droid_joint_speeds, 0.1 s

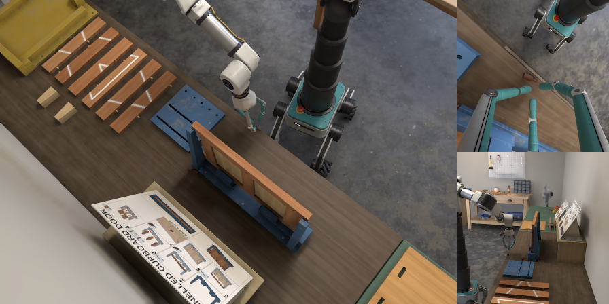R joints 82 46 -123 117 68 -47 -12, 457 -131 873, 1 21 -98, 1 98 21, 24, tips 0 -11 200, 19 11 200, -19 11 199. Torso joints 519. Base. Camera 1042 177 2255, -29 -23 -93, -45 89 -8

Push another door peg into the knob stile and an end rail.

[-0.13, 0.06, -0.05, -0.08, -0.12, 0.11, -0.06, 0.86, 0.000, 0.000, 0.000, 0.000, 0.000, 0.000, 0.000, 0.000, 0.000, 0.000, 0.000, 0.000, 0.00]
